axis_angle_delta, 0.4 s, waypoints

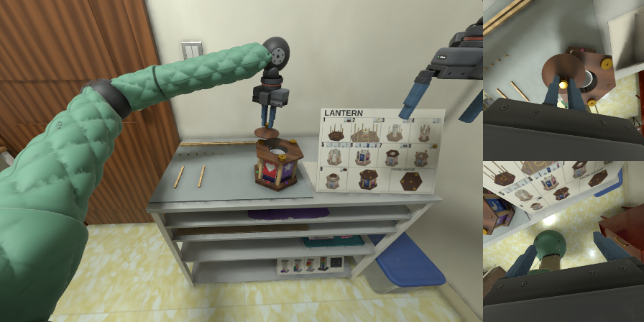R 561 -356 320, 0 0 -100, 0 -100 0, 110. L 713 9 212, 0 0 -100, -47 -88 0, 17. Base. Camera 147 11 447, 80 13 -59, 16 -99 0

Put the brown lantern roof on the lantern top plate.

left position: -4.6 -4.6 -0.7; rotation: -0.51 0.86 -0.05 0.3; gripper: 1.2
base: 0.0 0.0 0.0
